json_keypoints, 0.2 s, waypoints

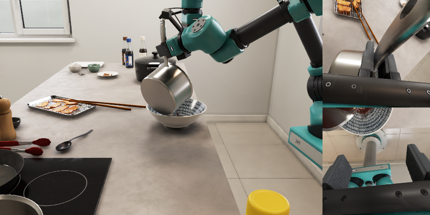R 619 -198 298, 0 0 -100, 0 -100 0, 94. L 733 -118 291, 54 -77 -34, -75 -63 23, 12. Camera 894 869 445, -15 -93 -34, -99 16 0
{"right": {"points": [618.7, -197.7, 417.7, 618.7, -140.7, 297.7, 618.7, -254.7, 297.7]}, "left": {"points": [668.0, -26.0, 331.7, 721.3, -128.2, 295.0, 744.8, -108.4, 287.7]}}

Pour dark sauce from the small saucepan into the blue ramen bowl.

{"right": {"points": [618.6, -197.7, 417.7, 618.6, -140.7, 297.7, 618.6, -254.7, 297.7]}, "left": {"points": [667.6, -25.7, 332.6, 725.2, -124.5, 294.7, 740.4, -111.7, 290.0]}}
